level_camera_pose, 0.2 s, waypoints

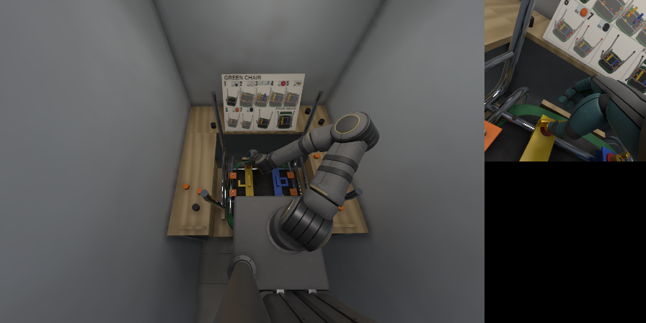R 34 752 404, -29 96 2, 9 1 100, 32, tips 13 17 104, 20 62 105, 5 62 105. Base. Head 0 62. Camera 914, 0 88 47, 100 0 0
R509688351471596502509501600032t500500500i500500500m500500500 B500500500 E500500

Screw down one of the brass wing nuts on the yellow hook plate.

R509687351471596502509501600032
